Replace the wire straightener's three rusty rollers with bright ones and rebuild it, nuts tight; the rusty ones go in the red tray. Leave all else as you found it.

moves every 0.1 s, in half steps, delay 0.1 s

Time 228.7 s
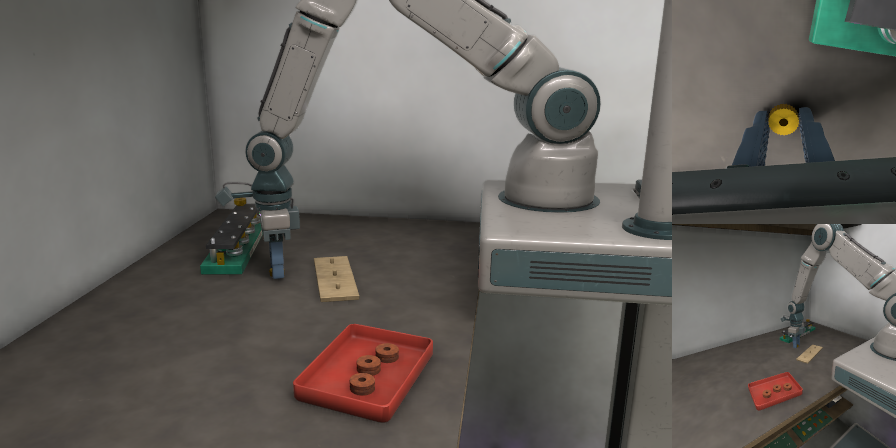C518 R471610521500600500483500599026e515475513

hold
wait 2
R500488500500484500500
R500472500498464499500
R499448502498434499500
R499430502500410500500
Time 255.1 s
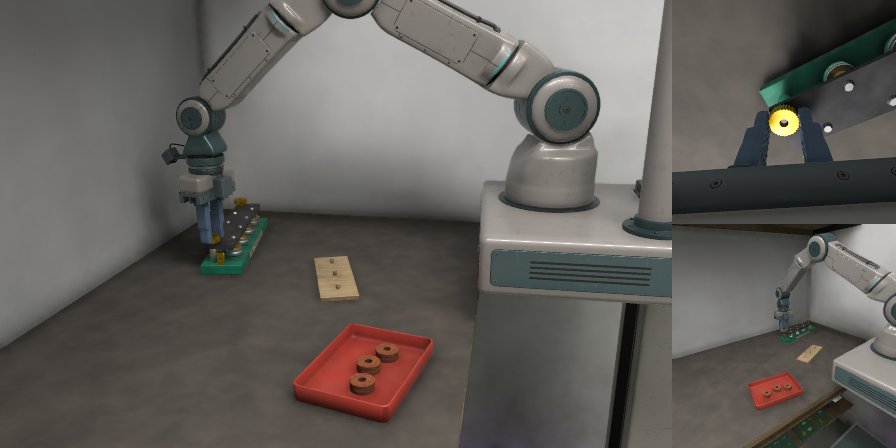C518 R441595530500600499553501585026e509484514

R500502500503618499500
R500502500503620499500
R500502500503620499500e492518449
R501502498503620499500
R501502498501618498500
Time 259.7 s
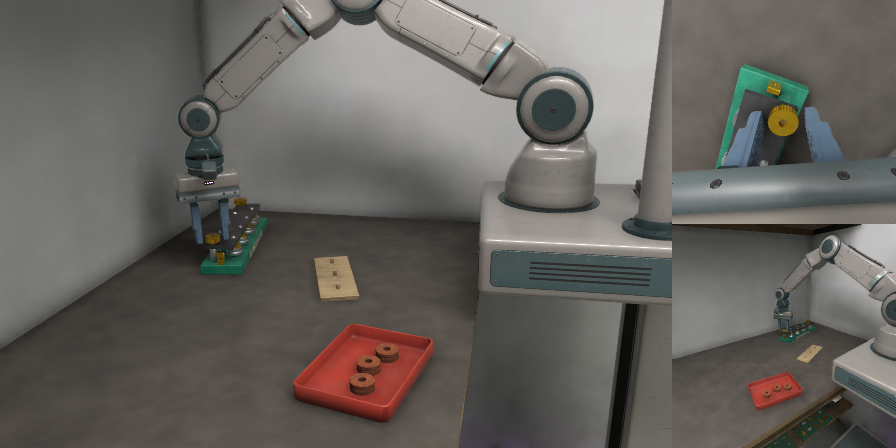C518 R441596530500600500411500454038e512486536

R502500501500388500500
R500500500500428500500
R500500500500470500500
hold
R500500500500500500462
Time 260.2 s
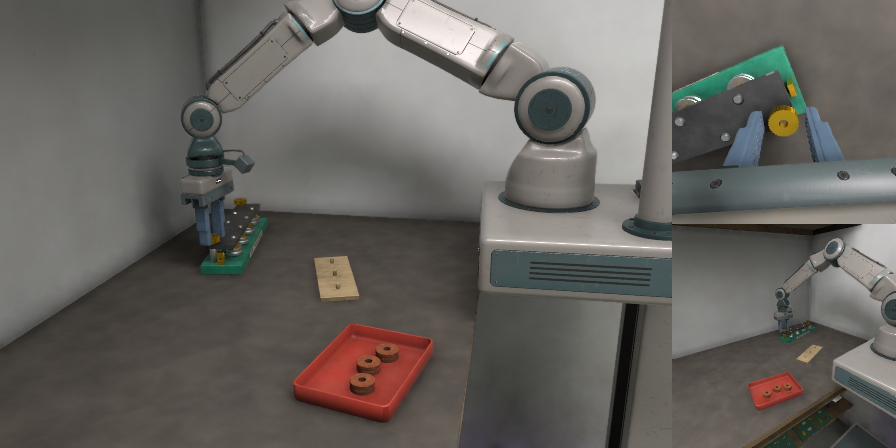C518 R441596530500600500465500406038e513489542

hold
hold
hold
R500500500500508500500
R500500500500548500500
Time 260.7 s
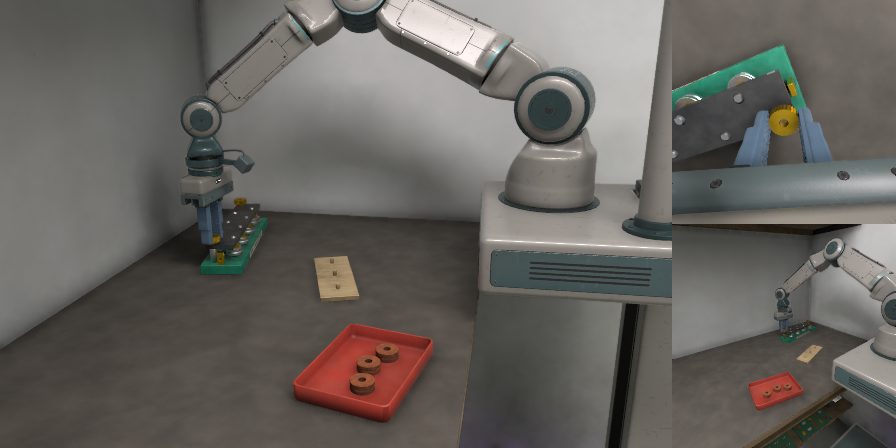C518 R441596530500600500465500406026e513489542

R500500500500590500500
R500500500500614500500
R501500498499618502500
R501500498499620502500
R501500498499620502500
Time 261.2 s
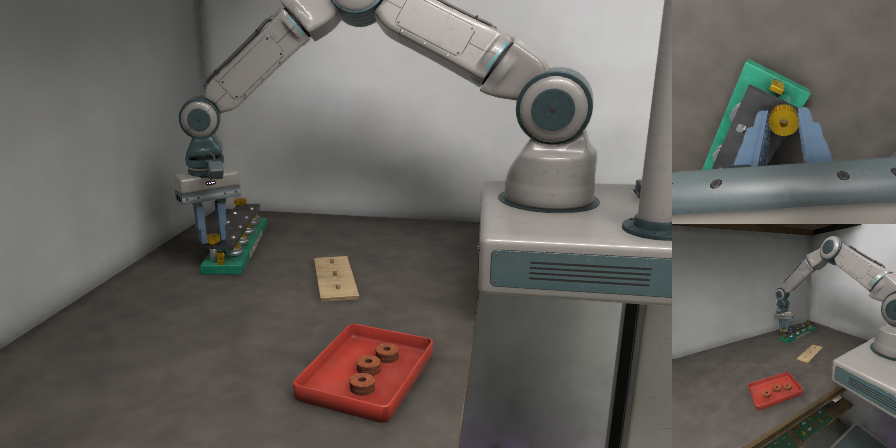C518 R441596530500600500408500462026e512486536

R501500498501620503500
R501500498501618503500
R500500500501618503500
R500500500501620503500
R500500500502620501500
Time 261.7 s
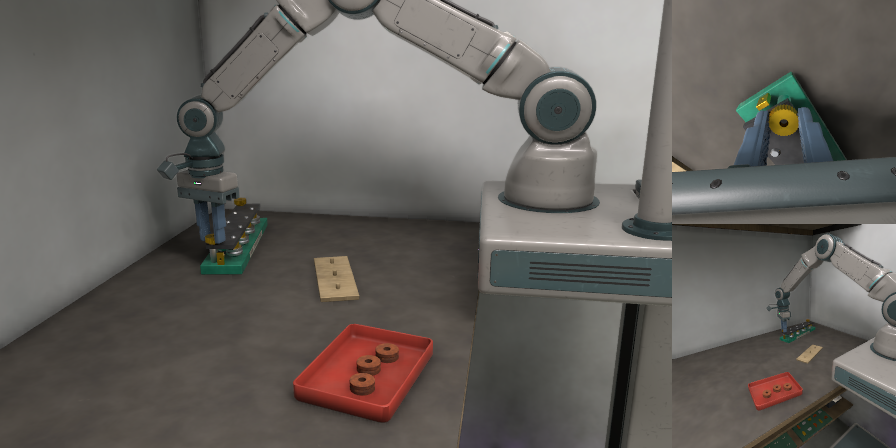C518 R441596530501600499421501561026e511484527

R498500499502620501500
R498500499502620501500
R498500499502620501500
R498500499504618502500
R500500500502618501500
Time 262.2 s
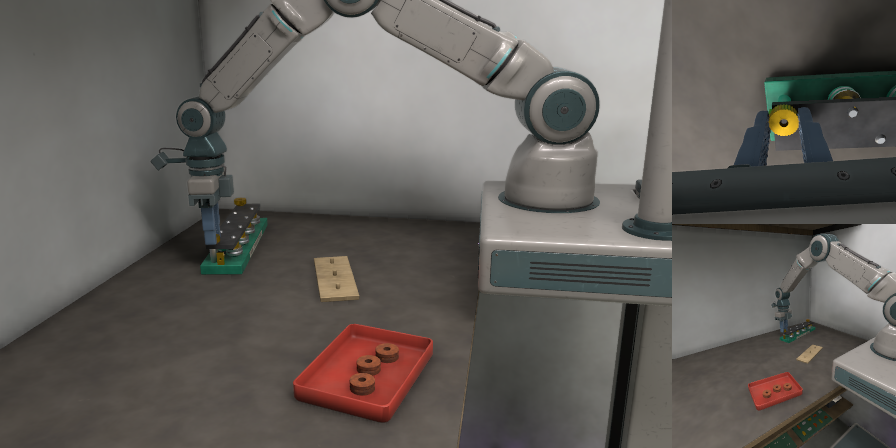C518 R441596530500600499513501599026e510484518

R500498500503620499500
R500498500503620499500
R500498500503620499500e493512447
R500498500503618499500
R500498500503618499500
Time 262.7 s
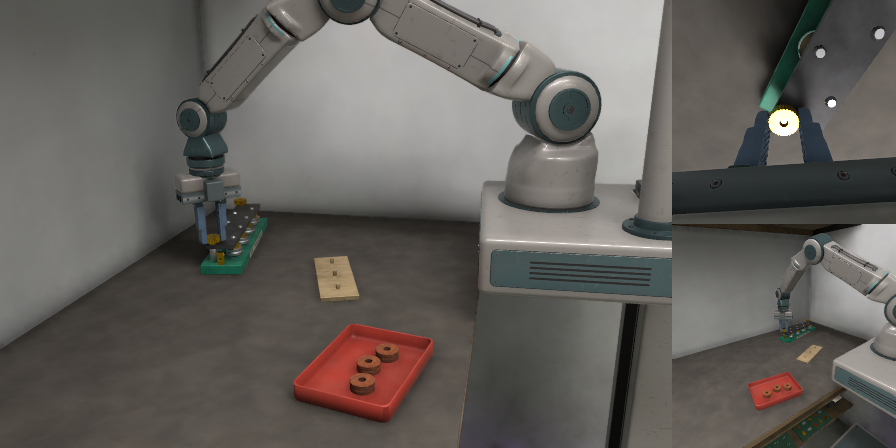C518 R441596530499600499593501538026e508485507

R500498500503620499500
R500498500501620498500
R500498500501620498500
R500498500501620498500
R500498500501620498500
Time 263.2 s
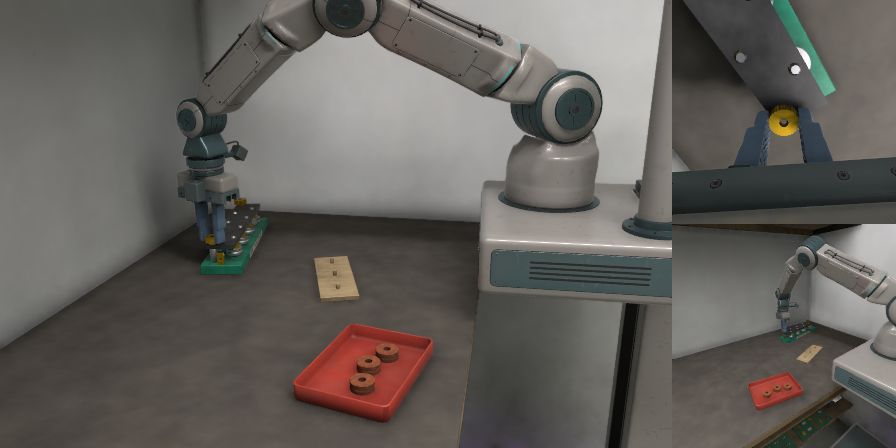C518 R440596530499600500579501439026e507489497

R502498501501620498500
R503498499500614500500
R503498499500578500500
R501498498500538500500
hold
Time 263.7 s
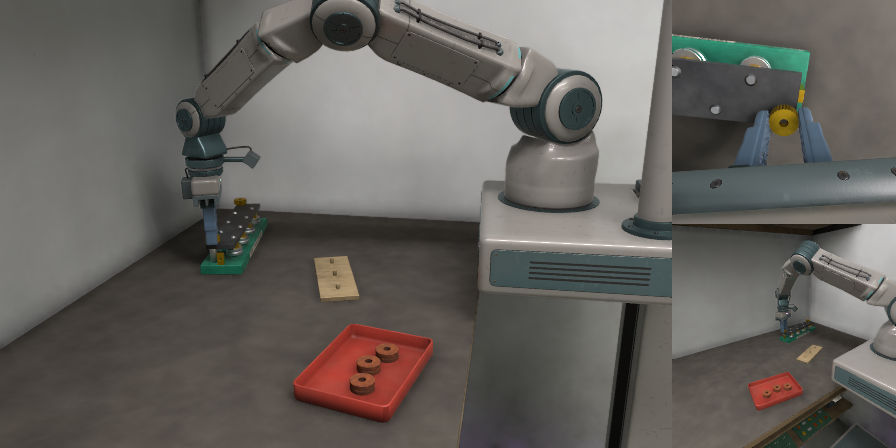C518 R440596530500600500512500401026e506494490

hold
R503498499500510500514
hold
hold
hold
hold
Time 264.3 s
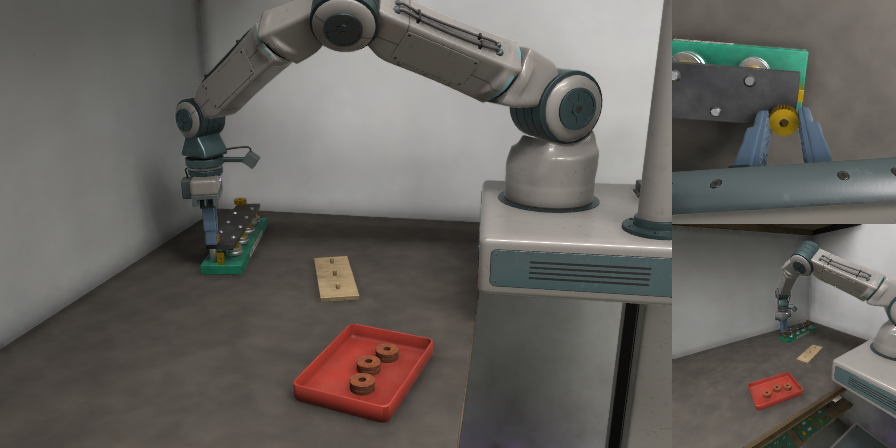C518 R440596530500600500510500400026e506494490

hold
R500498500
R499488502
R501470498500498500540
R509444487500492500500
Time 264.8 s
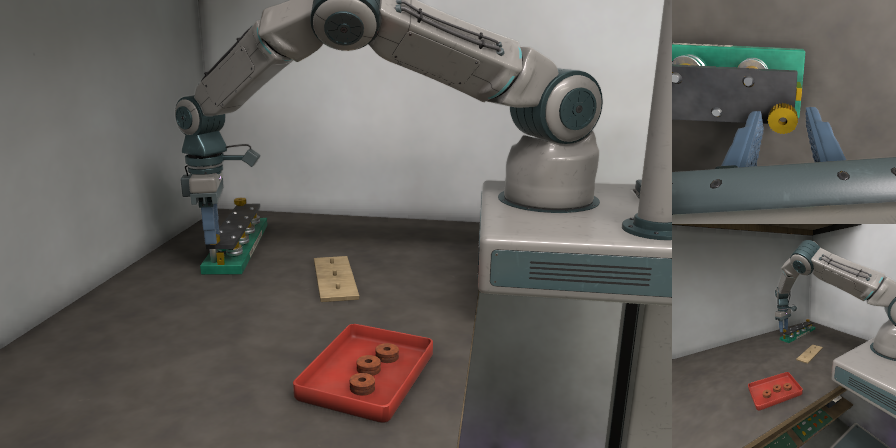C518 R440594530500600500507500400055e506493490

R521426468500484500500
R535432439500480500500
R549450417500478500500
R555466405501478498500e560448439
R557468401501480498500
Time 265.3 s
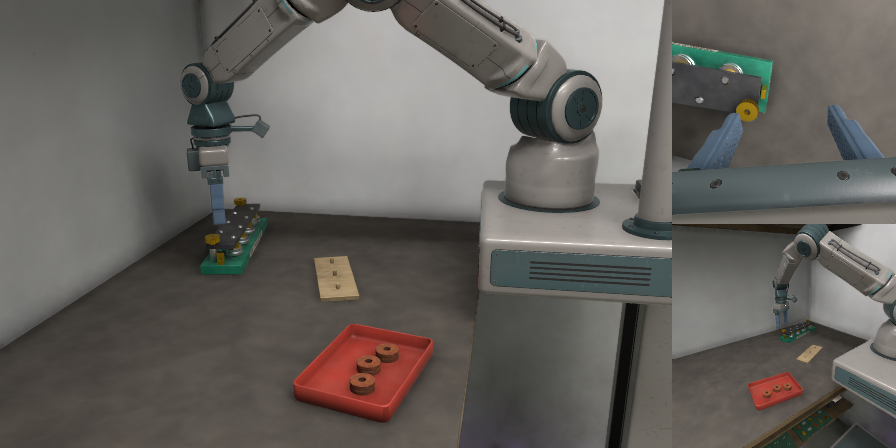C518 R448580516499600500522500402080e516480483

R556470403501480498500
R552474410498482499500
R542480431498486499500
R527486455500490500500
R514494478
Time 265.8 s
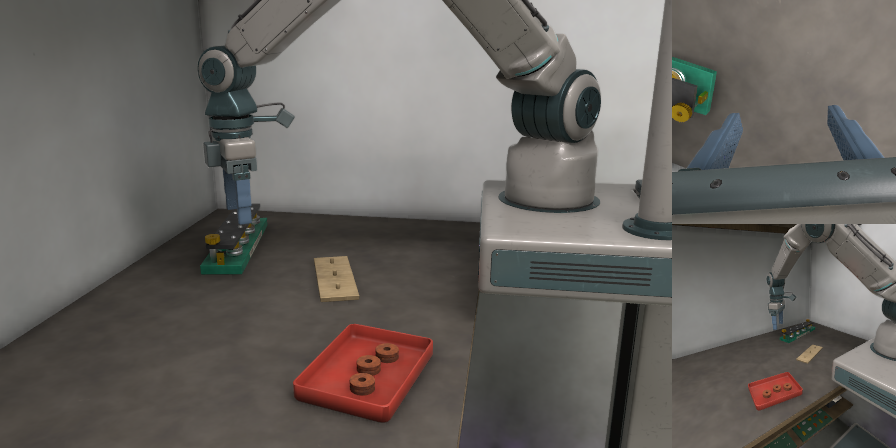C518 R460573495500600500536500407080e531469471

R505498491
hold
hold
hold
hold
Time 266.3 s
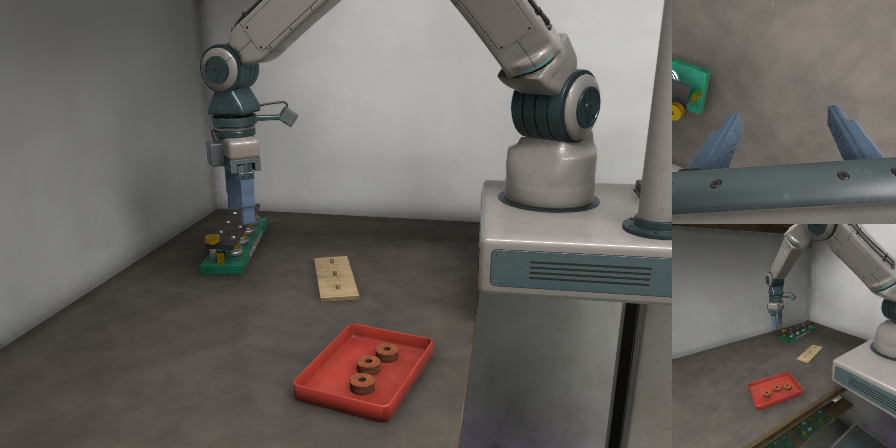C518 R462573493500600500537500407080e533468470

hold
hold
hold
hold
hold
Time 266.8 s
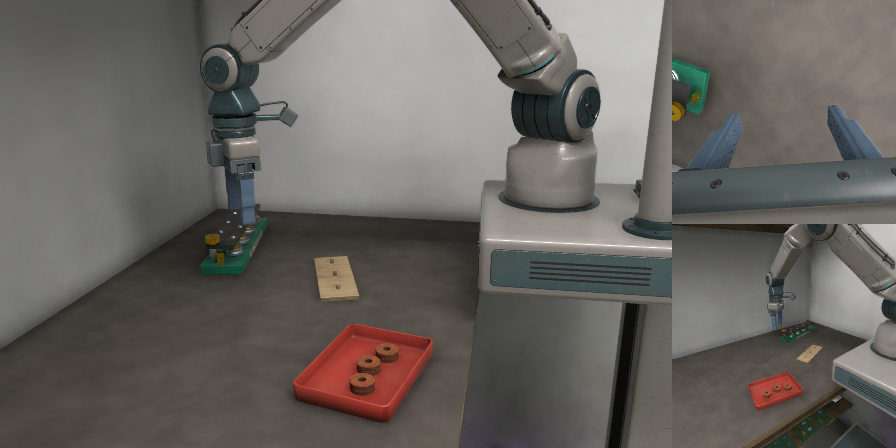C518 R461573493500600500537500407080e533468470

done
